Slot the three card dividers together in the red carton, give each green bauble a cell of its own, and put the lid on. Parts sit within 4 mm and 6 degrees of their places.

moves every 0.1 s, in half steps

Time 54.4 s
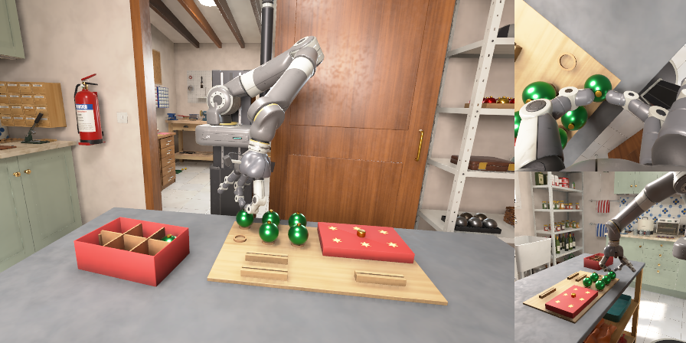C514 R492576436480598494452496587015t500480658i530625657m500518660r470624657e544455514

Rt500504500m500495500
Rt500503500m500495500
Rt500503500m500495500
Rt500504500m500495500
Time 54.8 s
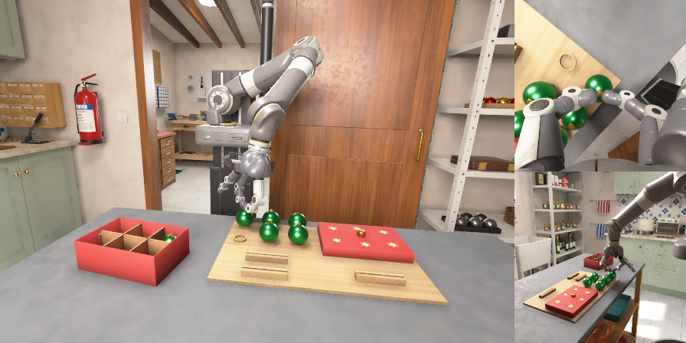C514 R492576436480598494452496587006t500483658i530625657m500513660r470624657e544455514

Rt500504500m500495500
Rt500499499m500499499
Rt500501498i500498502m500496497r500498502
Ri500494505m500495496r500493506
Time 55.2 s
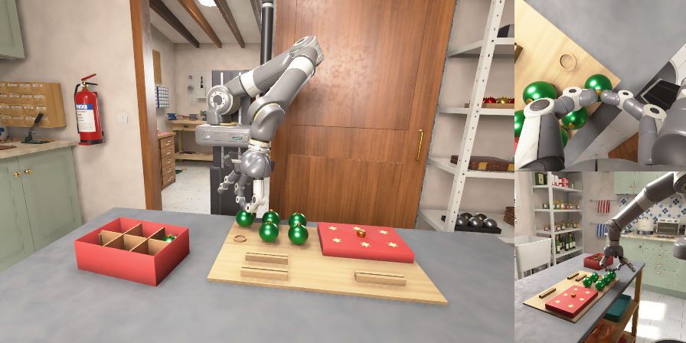C514 R492576436480598494452496587004t500484658i530625657m500511660r470624657e544455514

Rt500503498i500493506
Rt500504498i500493506m500495497r500492506
Ri500492506m500494497r500492506
Rt500505498i500492506m500493497r500492506
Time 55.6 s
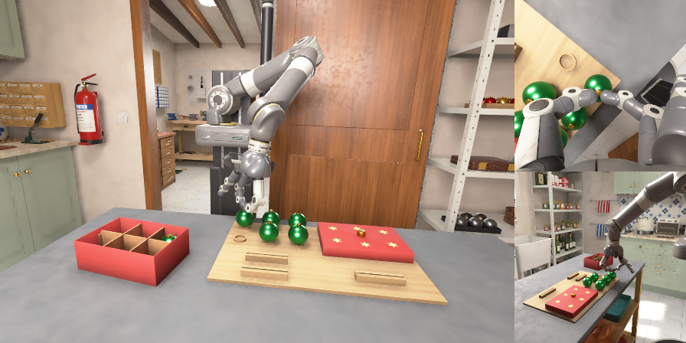C514 R492576436480598494452496587003t500484658i530617664m500510660r470615665e544455514

Ri500493505r500492505
Ri500492505r500492505
R500492500i500493504m500493496r500492505
R498478499i500494504r500492505
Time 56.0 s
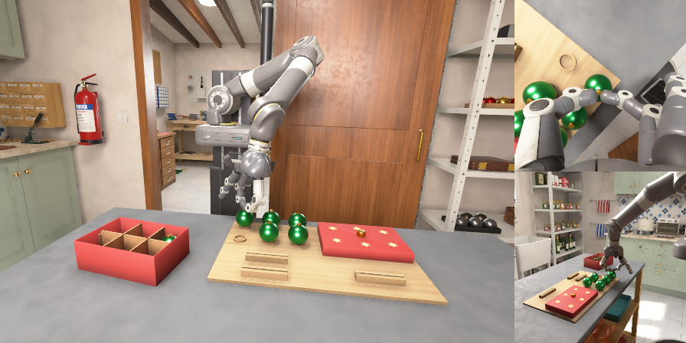C514 R492576436480598494452496587003t500484658i530608670m500510660r470606670e544455515

R496456499i500493504r500493504
R491432495500502500500
R477420486502504501500t500505497i500497501
R455422471502506501500i500498501r500498501
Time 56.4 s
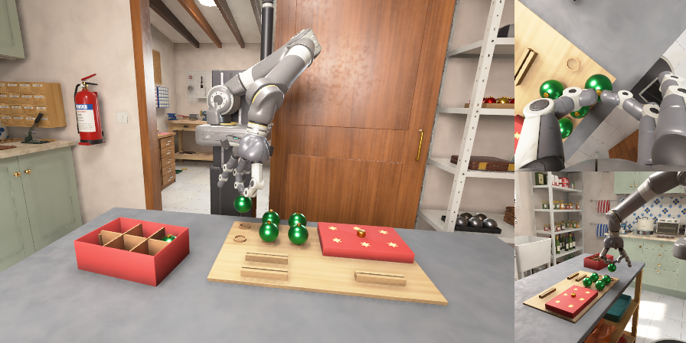C514 R490562435480598494453496588003t500484658i530600674m500510660r470599675e541448517

R432436457502506501500i500497501
R418456449502506501500
R410474446502506501500
R409486444501506503500i500497501r500499500
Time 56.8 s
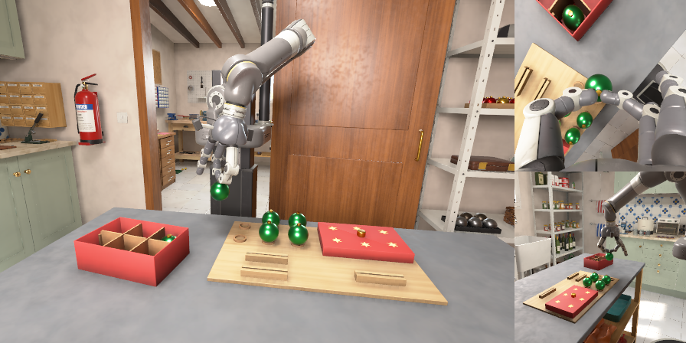C514 R473551424480598496457495590003t500484658i530597675m500510660r470598675e532444505

R409494444501506503500
R409498444500506500500
R409502444500506500500r500498501
R407506443499506502500
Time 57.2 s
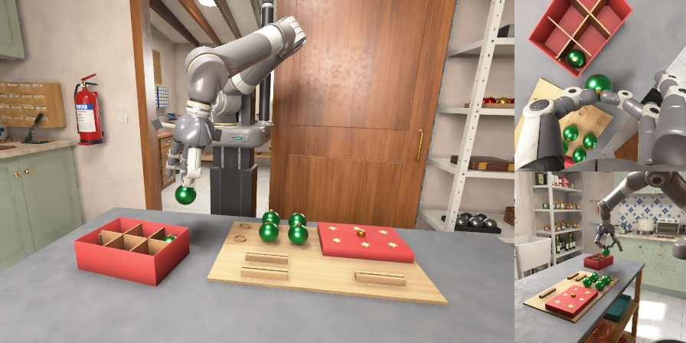C514 R453551412479598499461493592003t500484658i530595676m500510660r470596676e521448488

R412514447499506502500
R418524449500506500500
R433530460498504499500
R459536477497502501500
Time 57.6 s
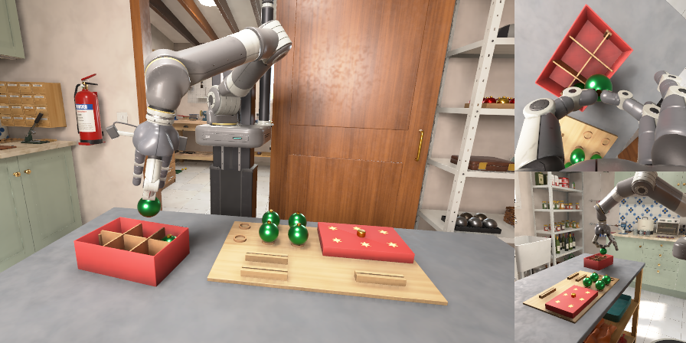C514 R436555402478598501465491593003t500484658i530595676m500510660r470595677e508455473

R484528491
hold
R500502500
hold
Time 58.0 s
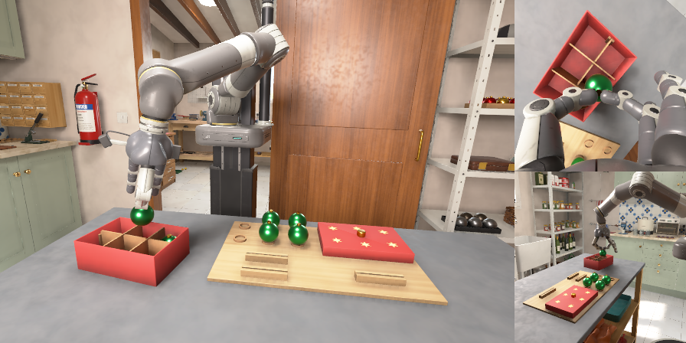C514 R432559399478597500466492594003t500484658i530595676m500510660r470595677e507458471

hold
R503512499
R503528499
R502542501e504528489
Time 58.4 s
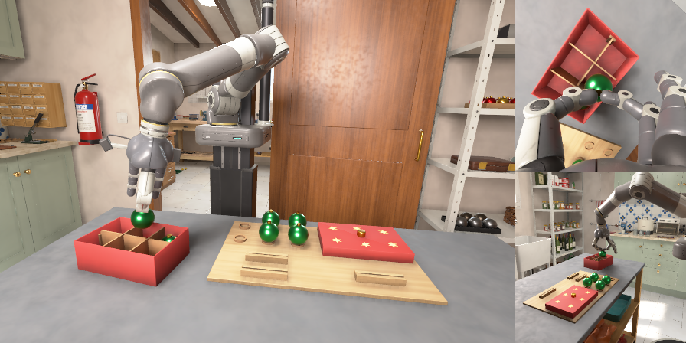C514 R433561399478597500466492594003t500484658i530595676m500510660r470595677e507460470

R502550501e504530489
R502550501e502528488
R500546500e499524489
R500534500e499520491
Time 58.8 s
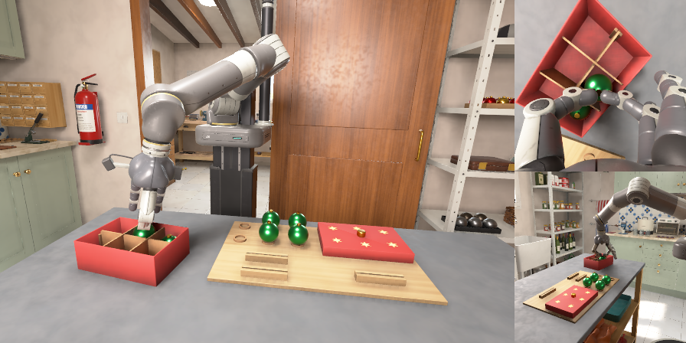C514 R433573399477597500466492594003t500484658i530595676m500510660r470595677e508466468

R502522501e501512496
R500508500e499504497
Re500500500
hold
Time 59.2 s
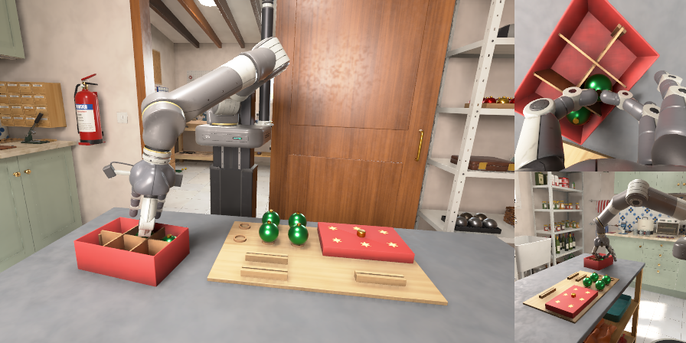C514 R433576399478597500466492594003t500484658i530595676m500510660r470595677e508468467

R499500502
Rt500504498m500495498
Rt500501499m500498499
R500498500t500499500m500501500
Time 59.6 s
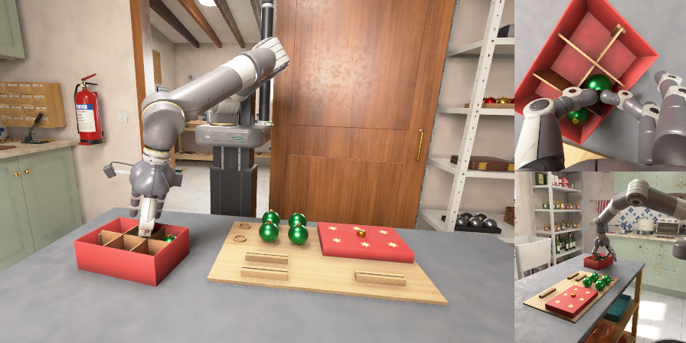C514 R433576399478597500466492594003t500484658i530595676m500510660r470595677e508468467

R500494500t500497500m500502500
R500492500t500496500m500504500
R500488500t500492500i500511494m500510500r500511494
R500482500t500495500i500517491r500517491
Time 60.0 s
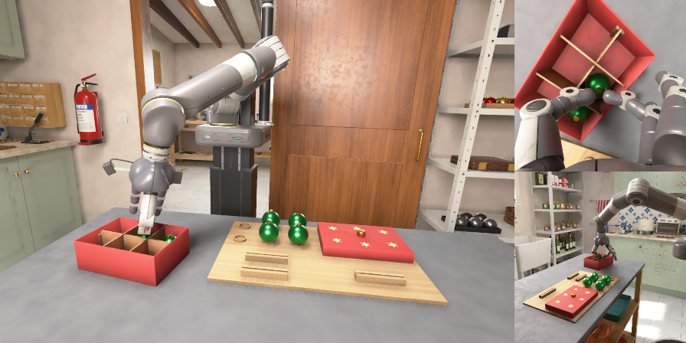C514 R433574399478597500466492594011t500480658i530597675m500514660r470596676e508467467

R502468501499500502500i500517490r500521487
R504454501498498506500i500516490r500516489
R514436502493494517500i500514490r500512491
R527422507490490526500i500511492r500509493
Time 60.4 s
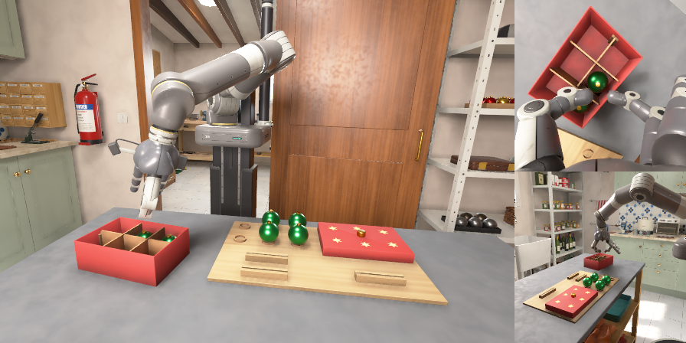C514 R434565399472596496464493593020t500477658i530619662m500521660r470618662e513462472

R547422511488488532500r500506495
R561432513485488533500i500503497
R573446515485488533500
R584458518485488533500r500501499
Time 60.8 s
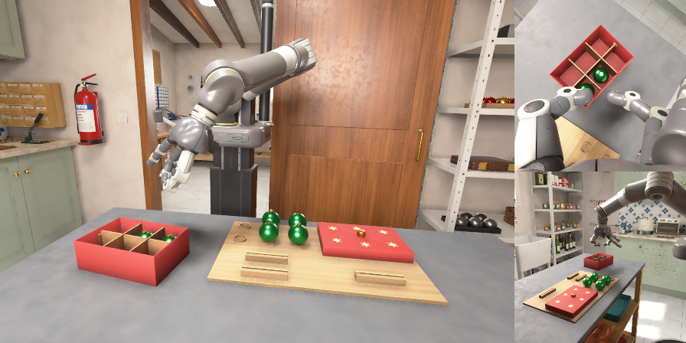C514 R448548402449584481456494590021t500477658i530624657m500521660r470624658e534462492

R596472520483488533500
R604484522485488529500
R607494521491488516500
R605500520499490504500r500502498
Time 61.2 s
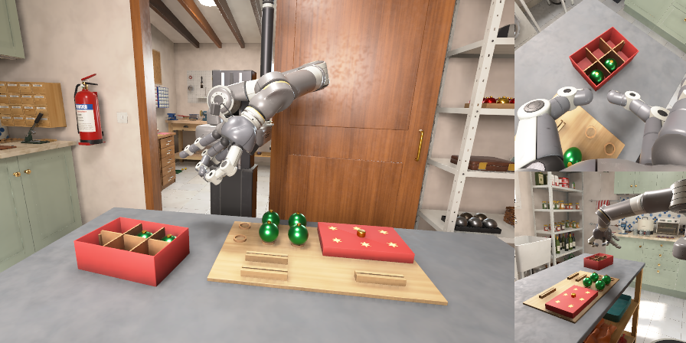C514 R471544407440573468449495586021t500477658i530625657m500521660r470623659e552474515

R601502519507490490500
R601506519515490478500
R595514517520492471500
R589524516521492467500
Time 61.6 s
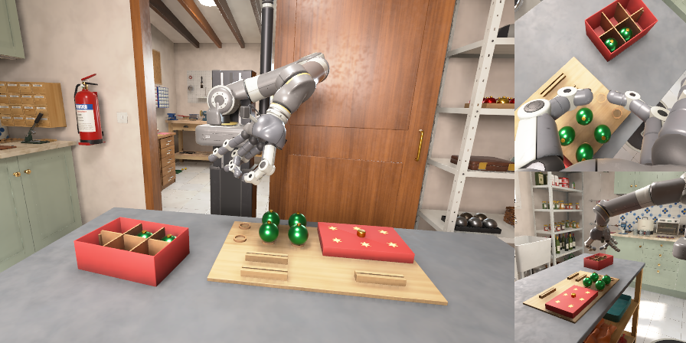C514 R493547411455585473442495581021t500477658i530625657m500521660r470623659e551466522

R582540513523492467500
R570554510522492469500
R553570506522492469500
R534576504519492472500
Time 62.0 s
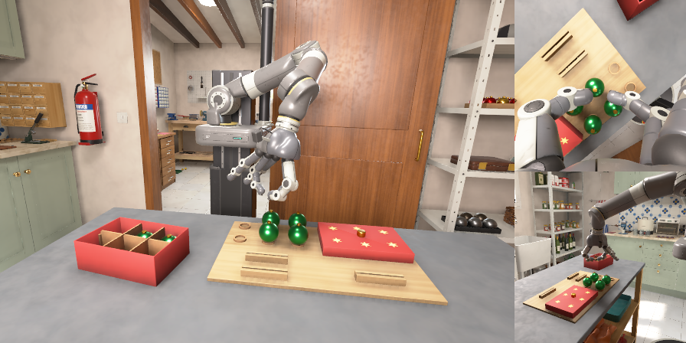C514 R507558414473595484437495578021t500477658i530625657m500521660r470623659e546458515

R518566502512494481500e484506457
R508548502e494514473
R504526501501500496500e498508487
R500508500e498502493
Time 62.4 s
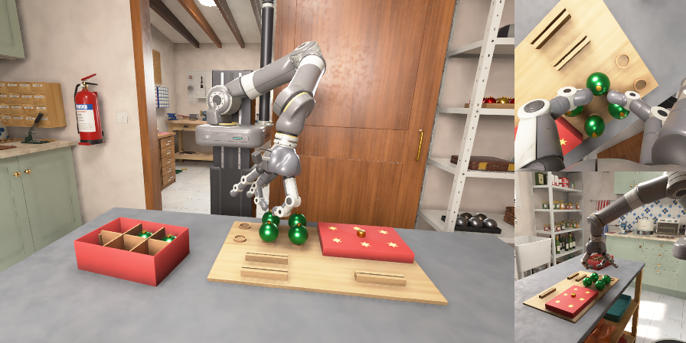C514 R510569414481598489435496576021t500477658i530625657m500521660r470623659e544460509

R498500499501500498500e497498497
Re498498499
hold
hold
R497512501
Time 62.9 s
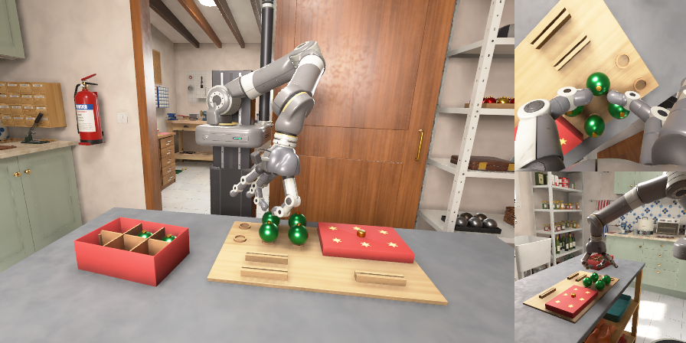C514 R509569414482598490435496576021t500477658i530625657m500521660r470623659e543460508

R497524501
R500526500
R502524501
R500520500
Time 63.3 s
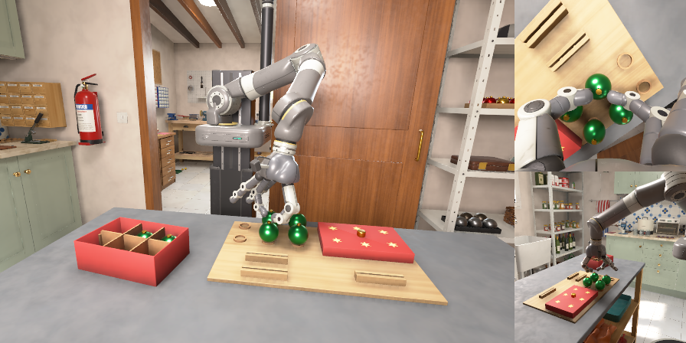C514 R509574414482598490435496576021t500477658i530625657m500521660r470623659e544463507

R500514500
R500506500500498500500
hold
hold
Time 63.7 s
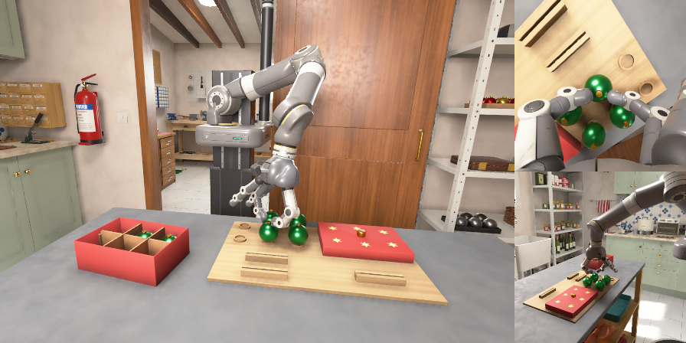C514 R509576414482598490434496575021t500477658i530625657m500521660r470623659e544464506

Rt500505500m500495500r500502498
hold
Rt500505500m500495500
Rt500504500m500495500
Rt500503500m500495500
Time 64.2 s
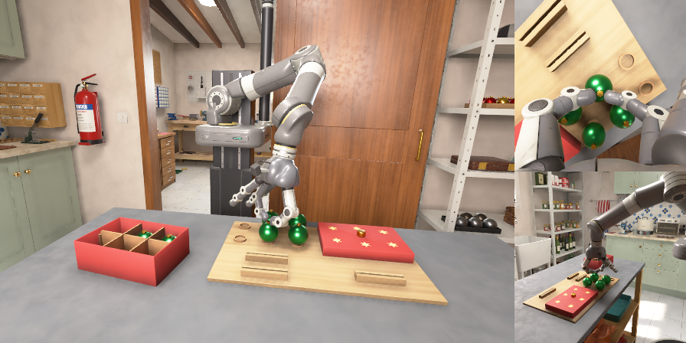C514 R509576414482598490434496575011t500481658i530625657m500516660r470622660e544464507

Rt500503500m500495500
Rt500503500m500495500
Rt500504500m500495500
Rt500504500m500500499
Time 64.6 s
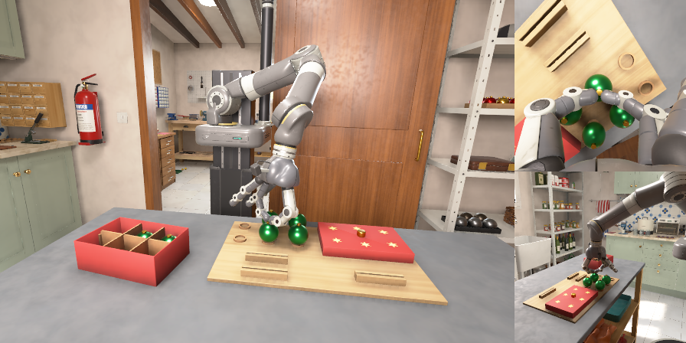C514 R509576414482598490434496575004t500484658i530625657m500511661r470622660e544464507

Rt500500499i500499501m500497498
Rt500502498i500495504m500494496r500500499
Ri500493506m500493496r500497502
Rt500503498i500492506m500493496r500495504
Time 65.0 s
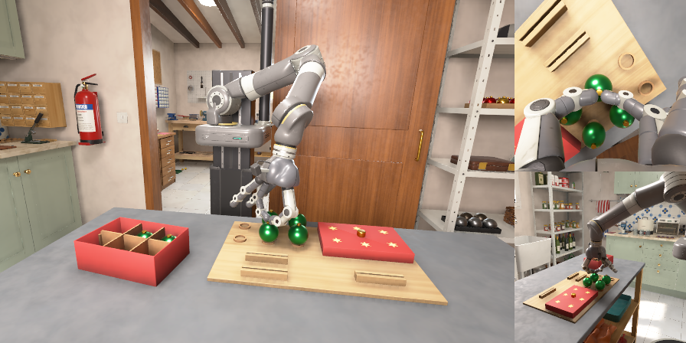C514 R509576414482598490434496575003t500484658i530621660m500511660r470618663e544464507

Rt500504498i500492506m500492496r500495504
Ri500492506m500491496r500496503
Ri500492505r500497502
Ri500492505r500497502
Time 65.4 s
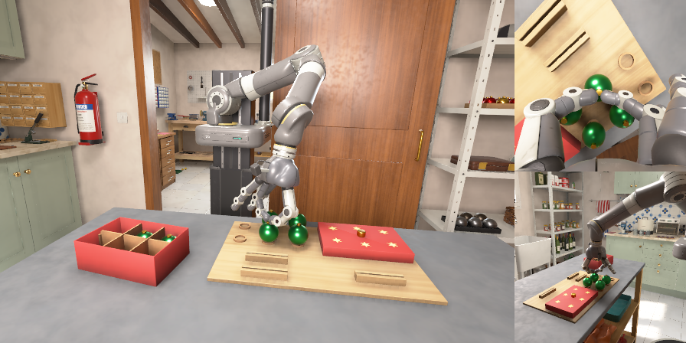C514 R509576414482598490434496575003t500484658i530611667m500511660r470610669e544464507

R500494500i500492505
R500480500i500492505
R498456499t500505497i500492505
R496428499i500491504r500502499
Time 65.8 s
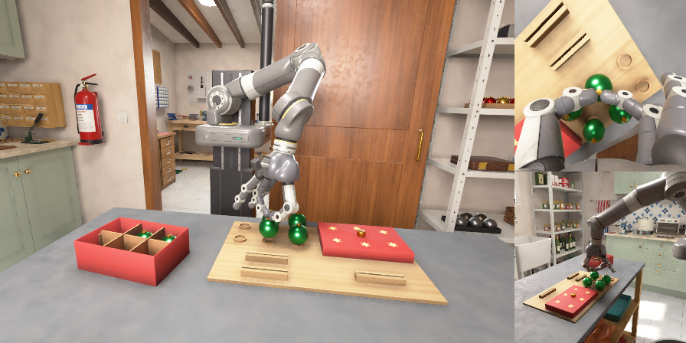C514 R509573414482598490434496575003t500484658i530603672m500510660r470606671e544461508

R480418498
R449424495501498503500
R421440492501496503500
R403458488502496501500
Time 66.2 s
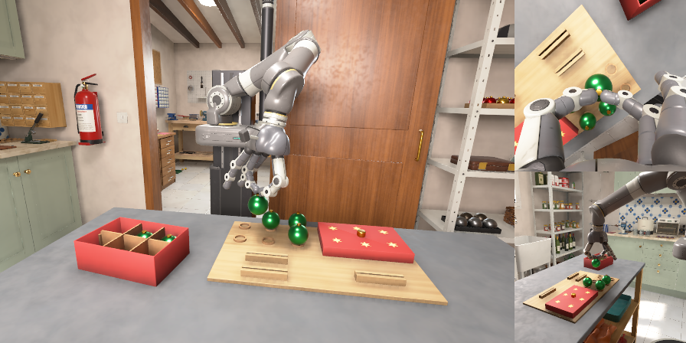C514 R499555413481598489433495574003t500484658i530595676m500510660r470608670e538450508

R395474488502496501500
R393486487502494501500
R395492488501494503500
R392494489499496502500e459488458
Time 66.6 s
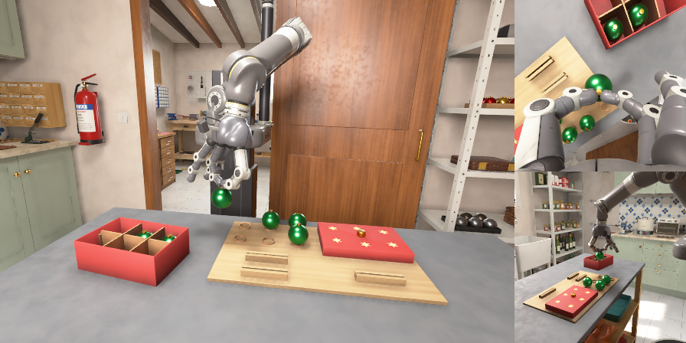C514 R476551410481598490430494571003t500484658i530595675m500510660r470608670e528444499

R392496489500496500500
R392498489500496500500
R393502487501494503500
R393502487501494503500
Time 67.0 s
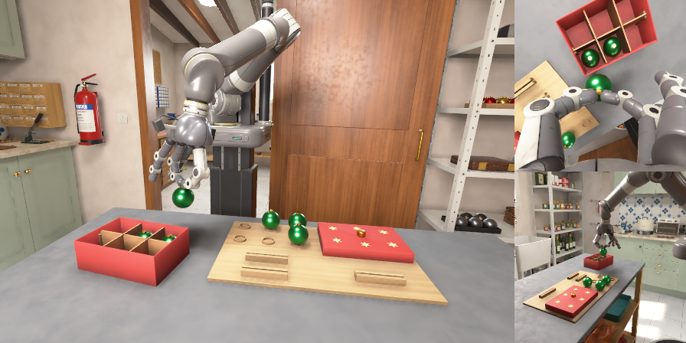C514 R455551408482598490428494569003t500484658i530595675m500510660r470608670e516442488

R395504488499496502500
R394508490499496502500
R396512490499494502500
R401520490
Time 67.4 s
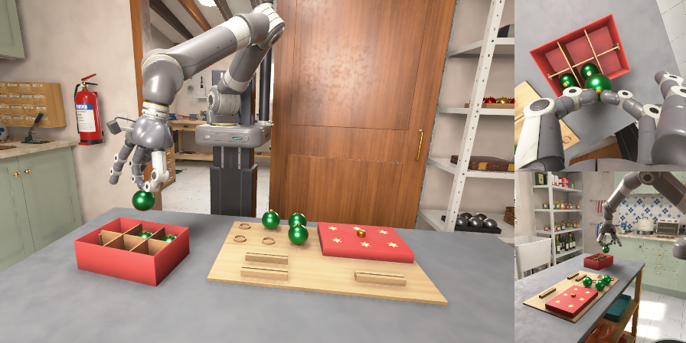C514 R429553405481598490425492565003t500484658i530595675m500510660r470608670e502442478

R421528492500498500500
R451532495
R478526497497498501500
R494512500
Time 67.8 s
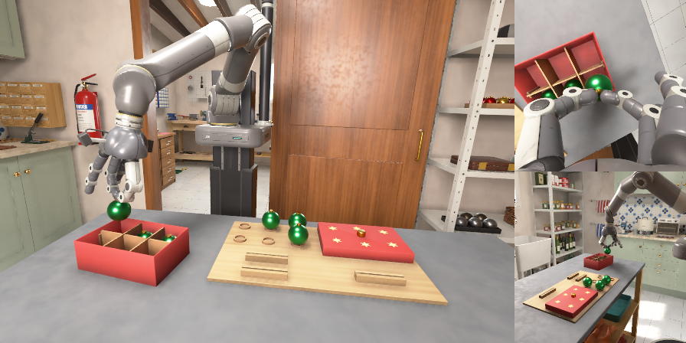C514 R416559403481598489424492564003t500484658i530595675m500510660r470608670e493446471

hold
hold
hold
R502512501
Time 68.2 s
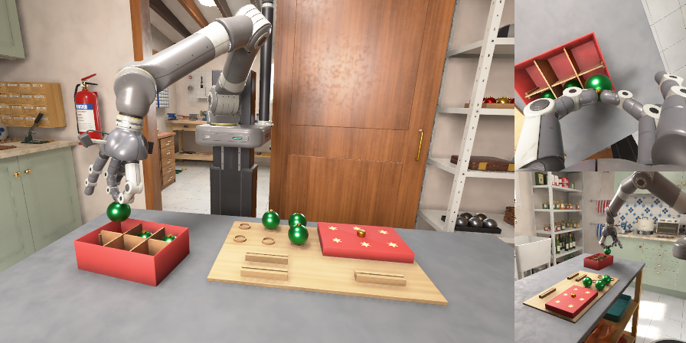C514 R416559404481597489424492564003t500484658i530595675m500510660r470608670e493446471

R501528503
R499544502e503526484
R499550502
R502550501
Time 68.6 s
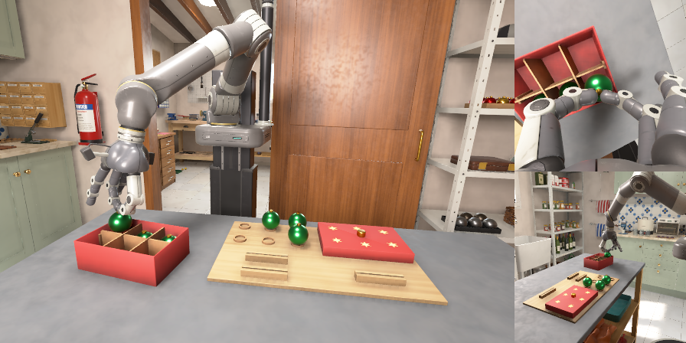C514 R416568404481598489424492564003t500484658i530595675m500510660r470608670e493451468

R500544500
R500534500
R500522500
hold
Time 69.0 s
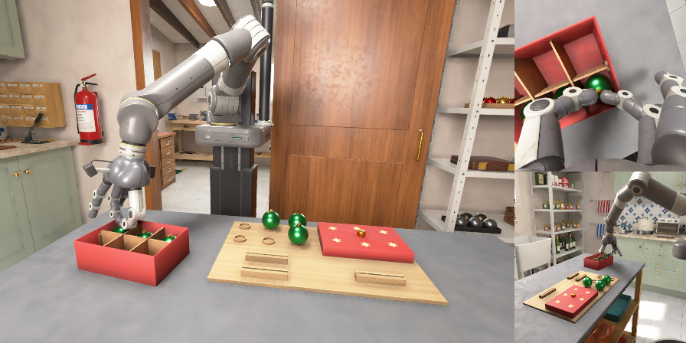C514 R416576404481597489424492564003t500484658i530595675m500510660r470608670e492454466

R499502502
hold
hold
R500498500t500504497i500499501m500494497
Rt500501499i500500501m500498499
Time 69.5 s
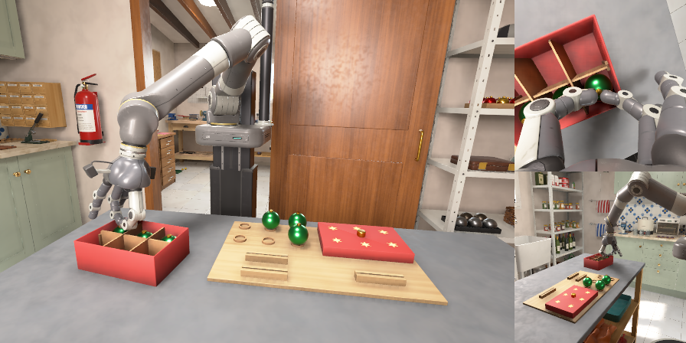C514 R416576404481597489424492564003t500484658i530595675m500510660r470608670e492454466

R500496500t500499500i500500499m500501500
R500492500t500498500i500500499m500502500
R500486500t500496500m500504500
R502482501t500491500i500511495m500511500r500506496
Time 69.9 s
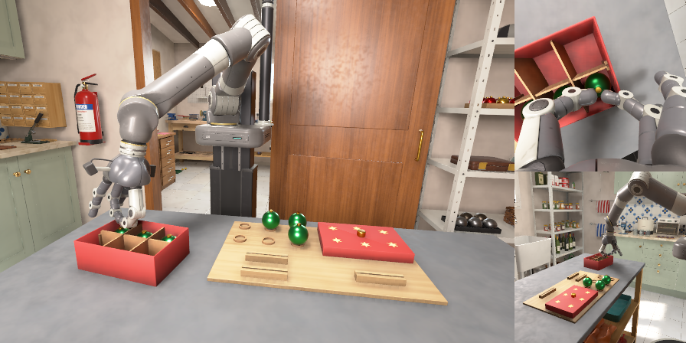C514 R416574404481597489424492564006t500482658i530595675m500512660r470608670e492454467

R511474504499500502500t500494500i500516492m500509500r500508494
R525466508497500503500i500522487r500512491
R555466517489498507500i500515490r500511491
R581470528484498512500i500512491r500509493
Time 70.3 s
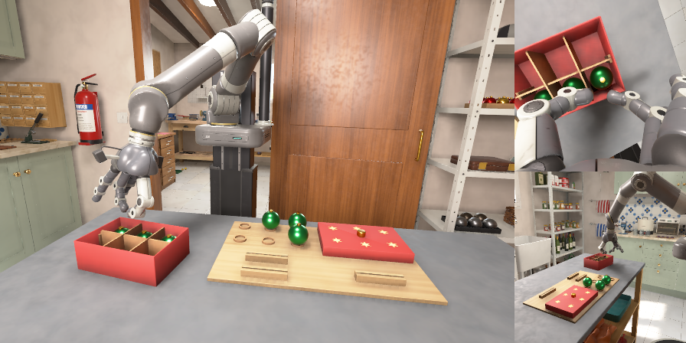C514 R423568406478596485423493564021t500477658i530615664m500521661r470619662e499447473

R599478533481498515500i500508494
R604488535480496517500r500503497
R602494534482496517500i500504497
R603496532483498515500
